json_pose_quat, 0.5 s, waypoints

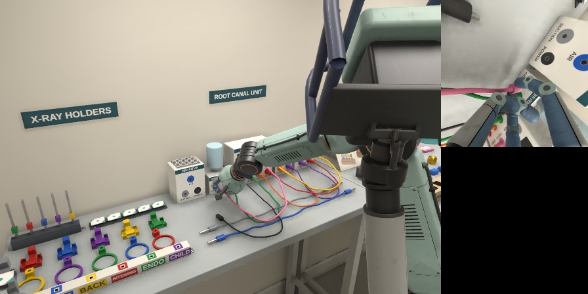R 599 158 46, 68 1 -73, 73 2 68, 20, tips 0 28 102, 13 2 145, -13 2 145. Base. Camera -197 583 553, 83 -44 -36, -47 -88 -2
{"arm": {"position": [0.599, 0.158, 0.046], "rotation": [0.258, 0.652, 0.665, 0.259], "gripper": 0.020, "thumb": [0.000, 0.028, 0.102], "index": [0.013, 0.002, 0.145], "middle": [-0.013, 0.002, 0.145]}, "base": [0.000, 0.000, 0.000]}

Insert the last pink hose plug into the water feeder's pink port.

{"arm": {"position": [0.608, 0.160, 0.038], "rotation": [0.270, 0.642, 0.662, 0.277], "gripper": 0.005, "thumb": [0.000, 0.029, 0.102], "index": [-0.006, -0.001, 0.134], "middle": [0.007, -0.002, 0.134]}}
